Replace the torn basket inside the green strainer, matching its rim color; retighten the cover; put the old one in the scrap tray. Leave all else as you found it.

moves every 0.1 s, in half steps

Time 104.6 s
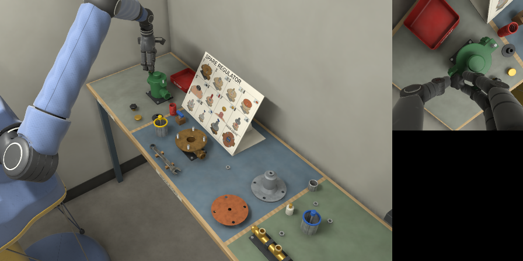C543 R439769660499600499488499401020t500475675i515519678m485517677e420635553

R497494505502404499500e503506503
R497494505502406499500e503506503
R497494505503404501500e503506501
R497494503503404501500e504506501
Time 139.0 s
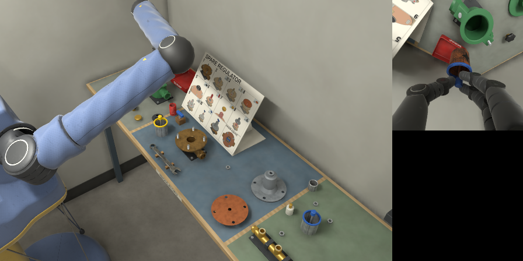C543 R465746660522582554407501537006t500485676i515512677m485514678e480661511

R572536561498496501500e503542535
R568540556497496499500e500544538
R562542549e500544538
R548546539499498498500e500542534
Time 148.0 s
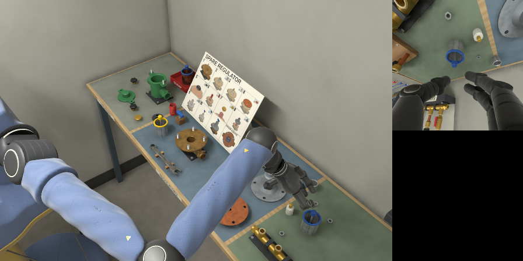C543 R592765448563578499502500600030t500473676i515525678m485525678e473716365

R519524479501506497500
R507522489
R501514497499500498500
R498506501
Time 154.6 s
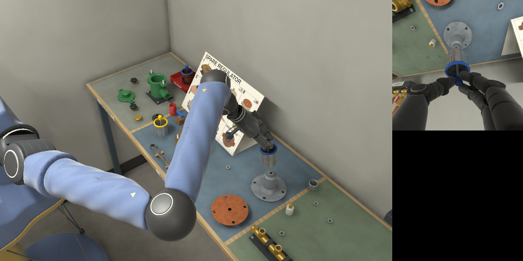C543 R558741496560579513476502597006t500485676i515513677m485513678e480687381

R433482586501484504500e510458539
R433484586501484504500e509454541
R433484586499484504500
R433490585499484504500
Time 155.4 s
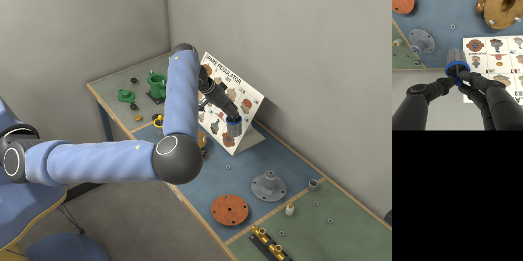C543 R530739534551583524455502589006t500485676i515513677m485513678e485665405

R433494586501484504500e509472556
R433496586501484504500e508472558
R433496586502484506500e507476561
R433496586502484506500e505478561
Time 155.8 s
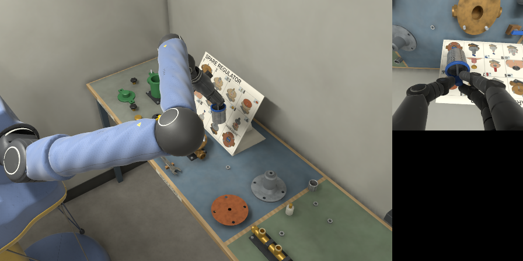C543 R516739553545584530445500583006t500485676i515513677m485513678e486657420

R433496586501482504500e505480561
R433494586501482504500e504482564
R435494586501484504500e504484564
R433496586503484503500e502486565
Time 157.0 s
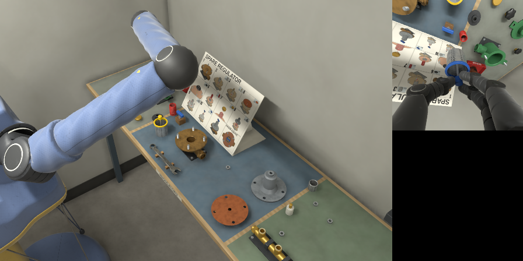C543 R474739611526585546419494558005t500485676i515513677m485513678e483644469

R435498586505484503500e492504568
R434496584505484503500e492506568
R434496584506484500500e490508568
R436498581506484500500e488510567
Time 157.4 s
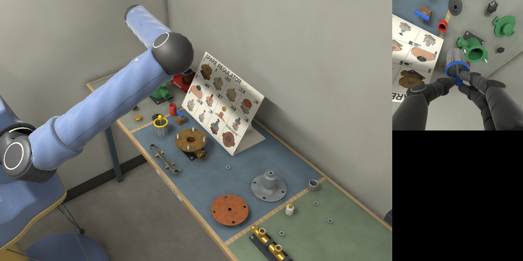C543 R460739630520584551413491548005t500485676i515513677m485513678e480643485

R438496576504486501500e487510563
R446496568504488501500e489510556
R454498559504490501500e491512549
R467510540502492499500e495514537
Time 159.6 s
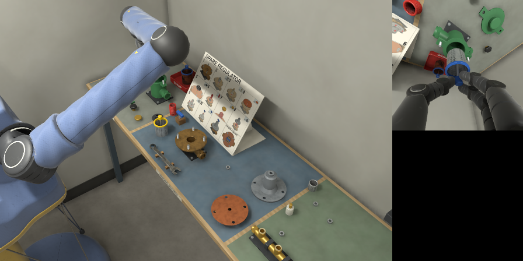C543 R447748646513583554409489539005t500485676i515513677m485512678e477648503

R498544501
R498548501498500501500e511528513
R497552499e511530513
R497552499e512532513
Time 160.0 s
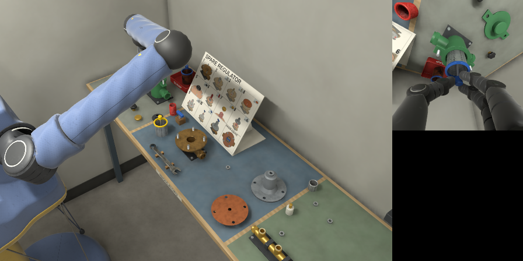C543 R448759647512585552409489539005t500485676i515513677m485512678e478654507

R497550499e512534513
R496550499e512534513
R496548499e512532511
R497542499e509528510
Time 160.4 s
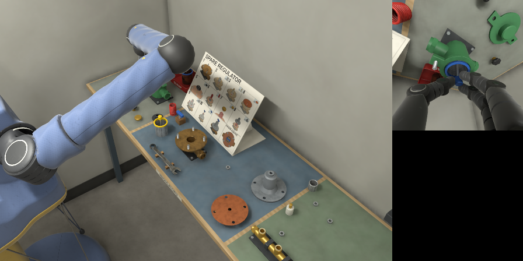C543 R447771646512585552409489539005t500485676i515513677m485512678e480660510

R497532499
R497520499
R497508499
hold
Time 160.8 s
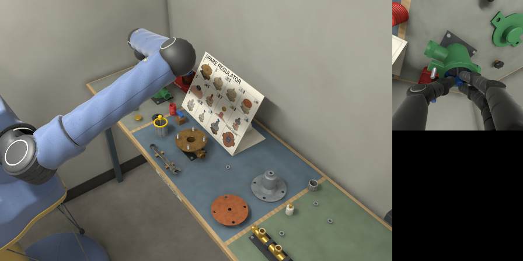C543 R447774646512584552409489539005t500485675i515512677m485512678e481663511

hold
Rt500513494i500492497m500489495
Rt500504498i500497499m500496498
Rt500499500i500501500m500501500
Rt500498500i500502500m500502500
Rt500497500i500503500m500503500
Rt500496500i500504500m500503500
Rt500493501i500508501m500507500
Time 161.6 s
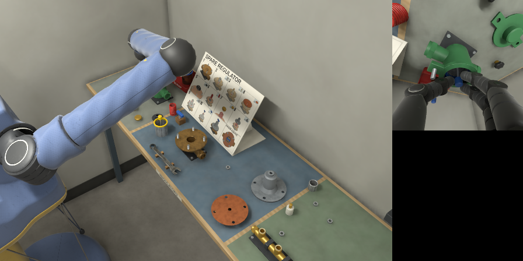C543 R448775646512584552409489539013t500481676i515516677m485517678e481663511

Rt500496501m500508500
Rt500497501m500506500
R496498501m500502500
R496496501
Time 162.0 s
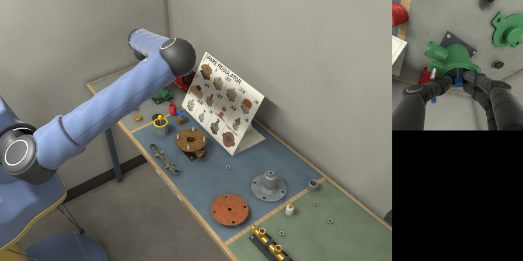C543 R447775646512584552409489539023t500477676i515522678m485524678e481663511

R498482501t500498500m500499500
R498464501
R497454499
R497458499t500501500e495480491
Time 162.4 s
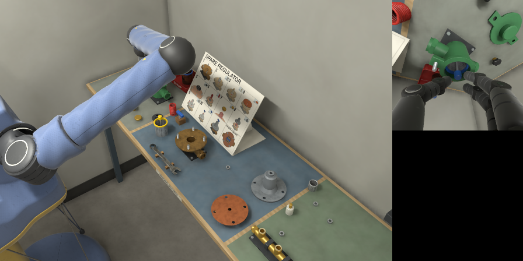C543 R447769646512584552409489539025t500475676i515522678m485523678e481660509

R498474501t500501500
R496490501
hold
hold
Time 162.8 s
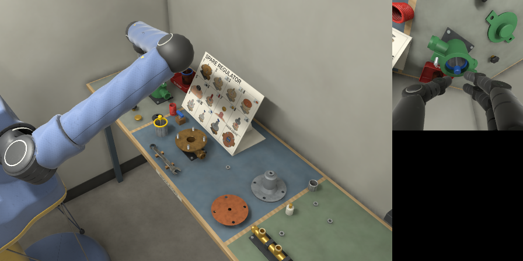C543 R447766646512584552409489539024t500476676i515522678m485523678e480658509

R481496500492490496500t500495500i500504500m500504500
R460496500484478490500t500487500i500513500m500512500
R440496502475466487500m500512500
R430496504470458484500e439462566
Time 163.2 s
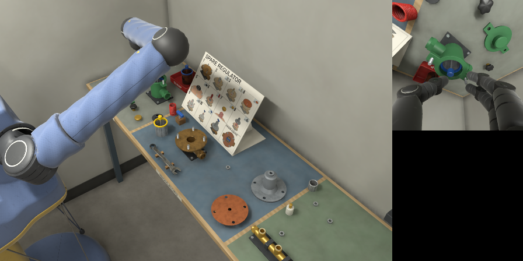C543 R440766646510589544403498526043t500466677i515532678m485531678e474654515

R423496503468454485500e430460571
R423496502467450488500e428466571
R423496502468450491500e428472569
R423498503468450493500e424478570
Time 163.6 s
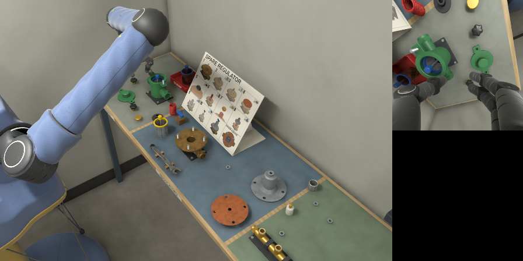C543 R424766646506597525401509488049t500463676i515535678m485535678e459645530

R422504504470448497500e422486571
R423516503470450499500
R434538502475456500500
R446556501480464502500
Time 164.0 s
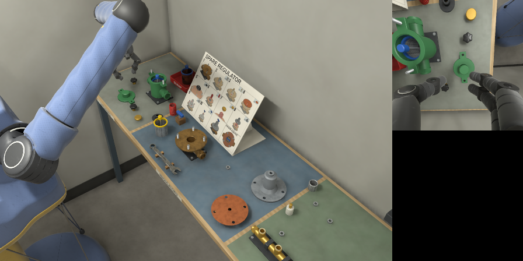C543 R408770647501600505413504452049t500463676i515535678m485535678e443643545

R468566500488478502500
R487564500496492501500
R496554499e507534521
R497544499e505528517
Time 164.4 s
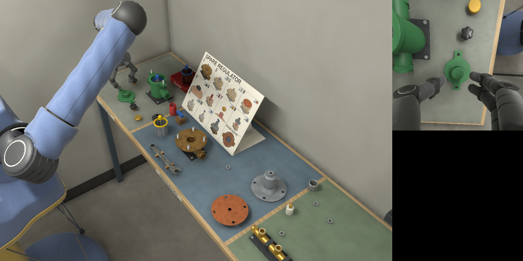C543 R404785647500600499418500443049t500463676i515535678m485535678e440651553

R497532499e504522513
R497522499
R497510499
R498502501
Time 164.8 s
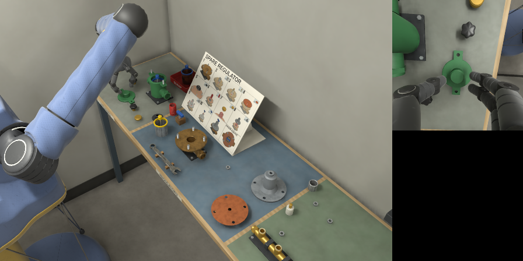C543 R404790647500600500418500443049t500463676i515535678m485535678e441654554

R498498501
hold
hold
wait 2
R498512501
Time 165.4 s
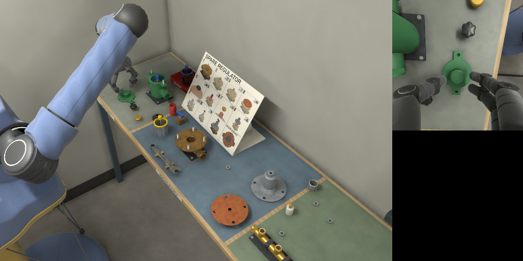C543 R404790647500600500418500443049t500463676i515535678m485535678e441654554

R498526501
R498532501
R500528500
R497522499
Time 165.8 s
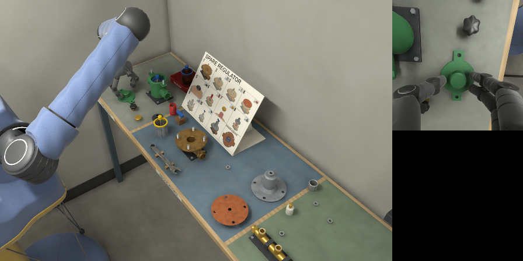C543 R404797647500600500418500443049t500463676i515535678m485535678e442658556

R497516499
hold
hold
R498498501
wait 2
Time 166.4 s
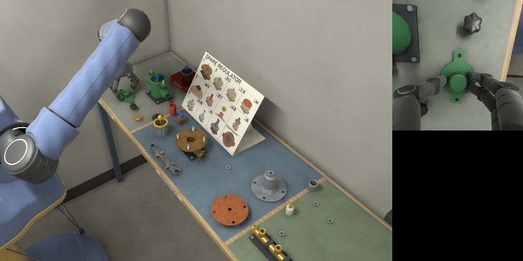C543 R404799647500600500418500443049t500463676i515535678m485535678e442660557

hold
Rt500505500i500495500m500495500
hold
Rt500505500m500495500
Rt500505500i500495500m500495500
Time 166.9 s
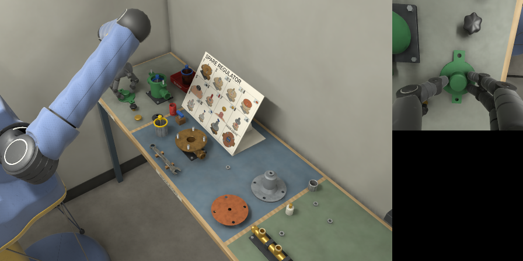C543 R404799647500600500418500443040t500468676i515531678m485530678e442660557

Rt500505500i500495500m500495500
Rt500505500m500495500
Rt500499500i500495500m500495500
Ri500496500m500499500
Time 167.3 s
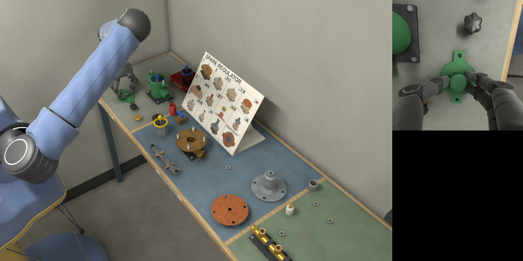C543 R404799647500600500418500443034t500470677i515526678m485526679e442660557

Ri500495500
Rt500510498i500496499m500493498
Rt500526491i500484494m500481493
Rt500533486i500477490m500475490
R496490499t500530487
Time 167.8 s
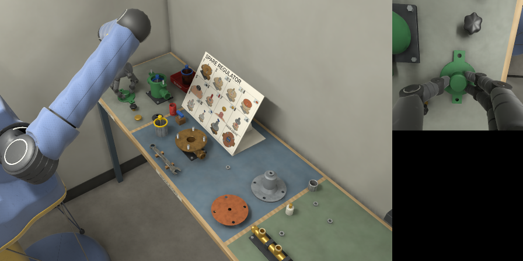C543 R405799647500600500418500443029t500473676i515523678m485525678e442660557

R496474499t500530487i500477491m500474490
R498454501t500532486i500476491m500473490
R498436501t500536483i500473489m500470488e489464485
R500416500t500539480i500470487m500467486
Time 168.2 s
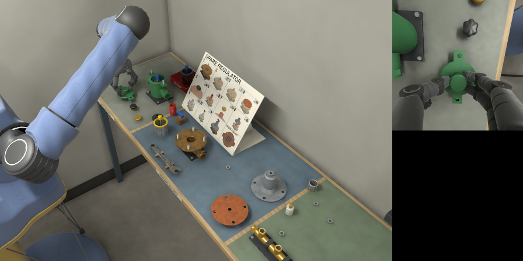C543 R404791647500600500418500443028t500473676i515523677m485525678e441655554

R504402499t500541478i500468486m500465485
R520404498
R546414498
R566428498e507468468
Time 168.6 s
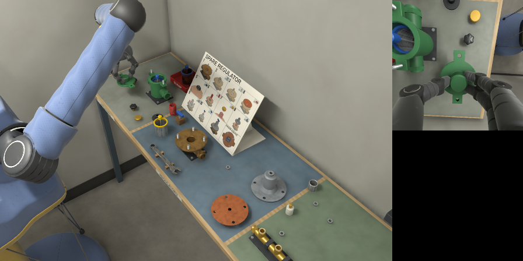C543 R410772647500600500418500443028t500474676i515523677m485525678e441644547

R581442497e509474470
R583454497e513482475
R578460496e512490479
R572468496e510494484
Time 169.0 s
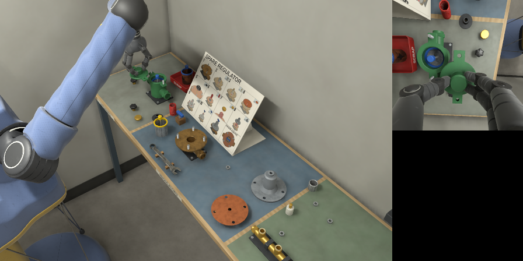C543 R428762646500600500418500443028t500474676i515523677m485525678e444639540

R562476497e508498491
R552484498e509502495
R541498497e508508499
R527506498
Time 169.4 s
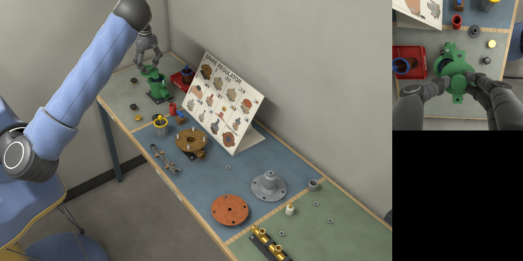C543 R440761645500600500418500443028t500474676i515523677m485525678e446639537

R511510501
R500508500
R497502499
R496498499
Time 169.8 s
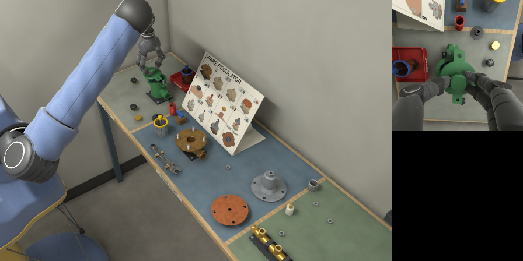C543 R442763645500600500418500443028t500474676i515523677m485525678e447640538

hold
hold
hold
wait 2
R510494505
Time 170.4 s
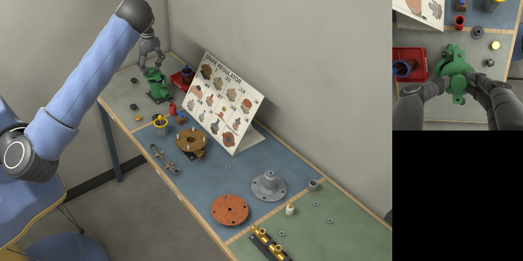C543 R442763645500600500418500443027t500474676i515523677m485525678e447641538

R521494512500502500500
R523496514
R520500510
R510502505502500499500
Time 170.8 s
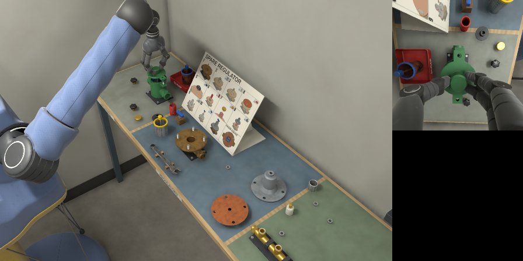C543 R447764648500600500417500444027t500474676i515523677m485525678e447642540

R501502502
R498500501
R496500501
R496502501
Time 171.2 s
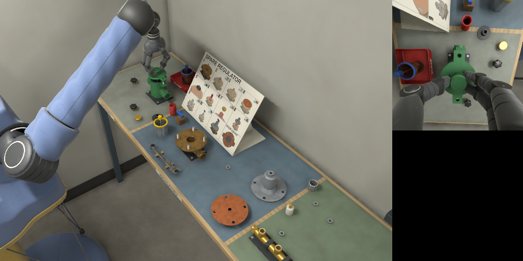C543 R448766648500600501417500444027t500474676i515523677m485525678e448643540

R496504499
R497508499
R497510499
R497512499
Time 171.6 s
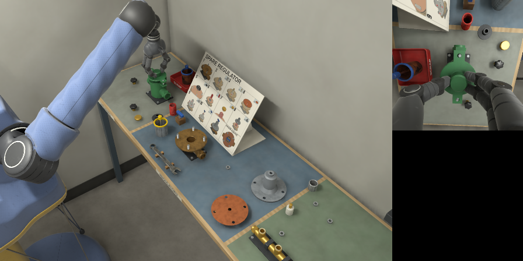C543 R448769648500600501417500444027t500474676i515523677m485525678e449645540

R496512499
R496510499
R496506501
hold
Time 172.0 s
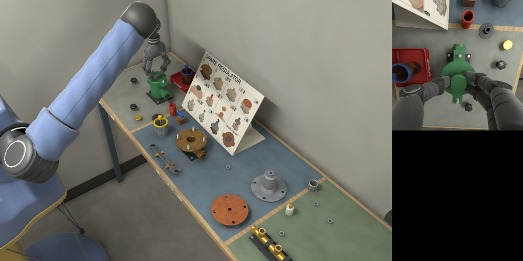C543 R448772648500600501417500444027t500474676i515523677m485525678e450647541

R497496499
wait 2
R497500499t500531486i500476490m500473489
Rt500511496i500491497m500490497
Rt500499500i500501500m500501500
Rt500498500i500502500m500502500
Rt500498500i500503500m500503500
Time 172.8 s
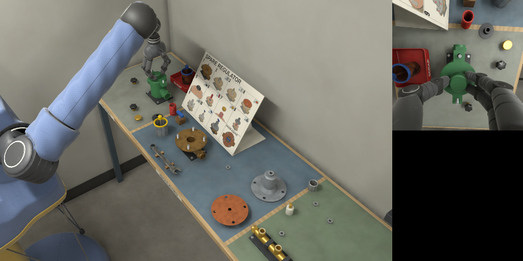C543 R448772648500600501417500444033t500471676i515525678m485527678e450647541

Rt500497500i500504500m500503500
R496498501t500495500i500506500m500505500
Rm500506500
Rt500498500
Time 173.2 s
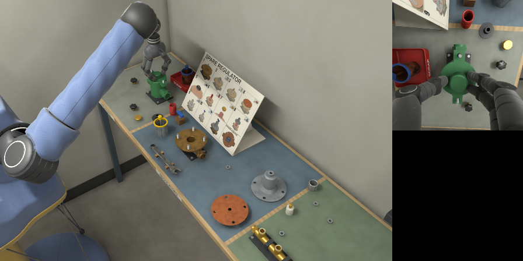C543 R448772648500600501417500444042t500466676i515531678m485532678e450647541

Rm500504500
R497494499
R497480499
R496464499500502500500m500499500e487484500
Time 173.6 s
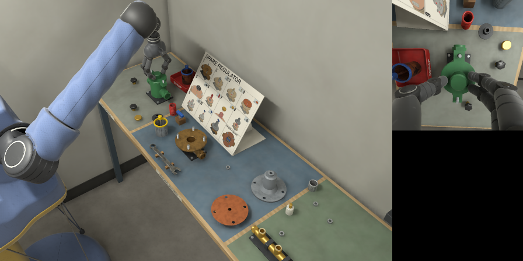C543 R448770648500600501417500444044t500466676i515532678m485534678e450646541

R492444496500504500500m500498500
R484438488500508500500
R462460466500522500500
R440494444498538501500
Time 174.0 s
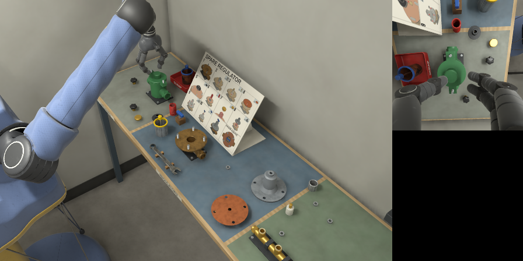C543 R442760643500600501411500455043t500466676i515532678m485533678e449640536

R431522434498546501500e535510472
R429538435498546501500
R430544438498544501500
R432546440498542501500
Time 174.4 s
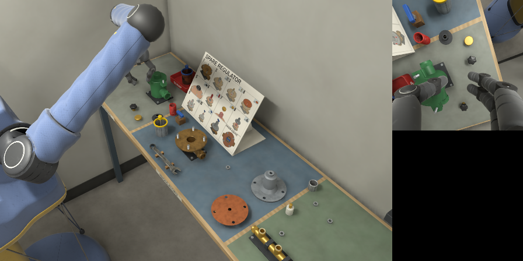C543 R427769629500600501401500487043t500466676i515532678m485533678e457643530

R439548446498538501500e530532495
R449552451498532501500e524534503
R462554468500522500500e519536508
R477554480500514500500
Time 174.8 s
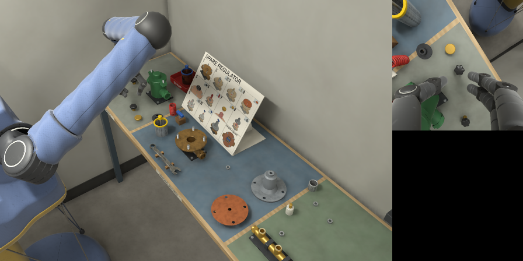C543 R418781620501600501400501509043t500466676i515532678m485533678e462650529

R489550491
R495542497
R497530499
R497518499
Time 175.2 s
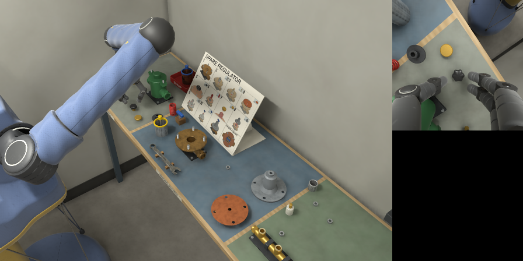C543 R417789619500600500401500510043t500466676i515532678m485533678e464656532

R496510499
hold
R498498501
hold
R498498501
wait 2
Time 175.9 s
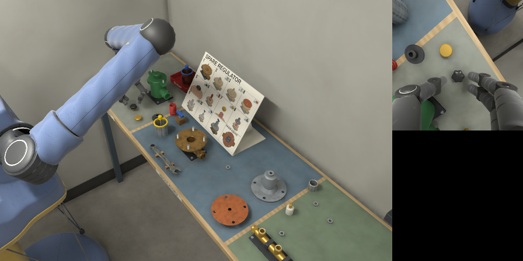C543 R417790620500600500400500510043t500466676i515532678m485533678e465657533

R498510501500490500500
R499520503500480500500
R499526503500482500500e498512513
R498524501500490500500e499512511
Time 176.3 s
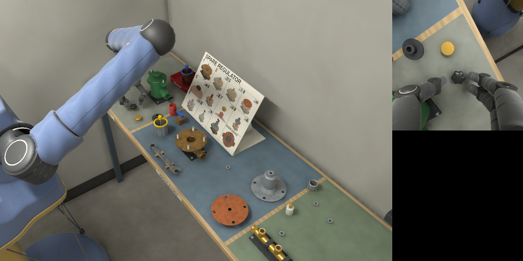C543 R417794620500600500400500500043t500466676i515532678m485533678e464658534

R497520499e502514508
R497514499
R497506499500500500500
hold
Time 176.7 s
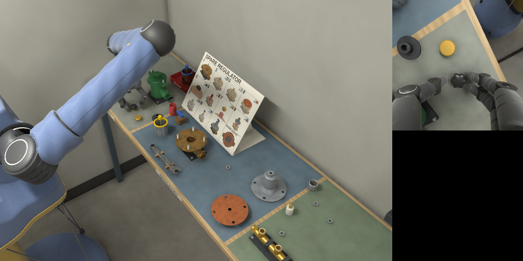C543 R418798620500600500400500498043t500466676i515532678m485533678e465660535

hold
Rt500503500i500497500m500496500
Rt500504500i500496500
Rm500496500
Rt500504500i500496500m500496500
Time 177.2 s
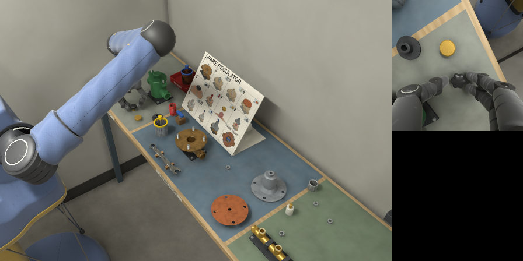C543 R417798620500600500400500498036t500470676i515528678m485529678e465660535

Ri500496500m500496500
Rt500504500i500496500m500496500
Ri500496500m500496500
Rt500504500i500496500m500496500
Ri500496500m500496500
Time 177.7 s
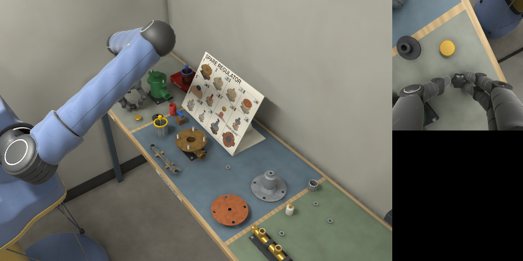C543 R417798620500600500400500498026t500474676i515523678m485523678e465660535

Rt500499500i500501500m500501500
Rt500514495i500489496m500489496
Rt500530487i500477491m500477491
R498496501t500540478i500468486m500468486
R498482501m500469486
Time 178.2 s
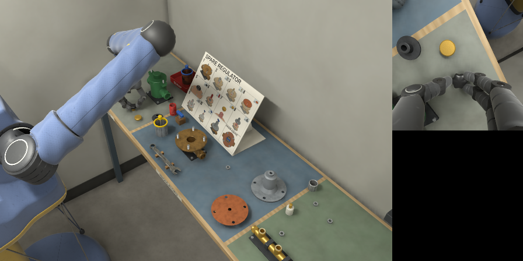C543 R418798620500600500400500498022t500477675i515522677m485522677e465660535

R497464499t500538479i500468486m500468486
R496444499m500467485
R498428501500496500500
R506418504500478500500e482448476
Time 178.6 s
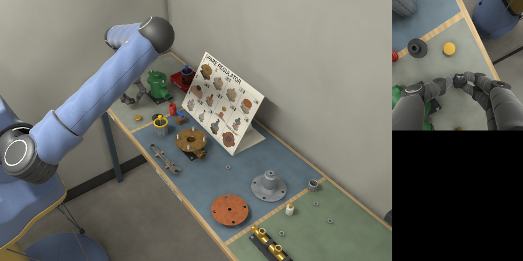C543 R418787620500600500400500497021t500478675i515522677m485522677e464654532

R514418506500456500500e474440477
R522432510498436501500e474446483
R527452512498422501500e475458489
R530466514500418500500e475464493
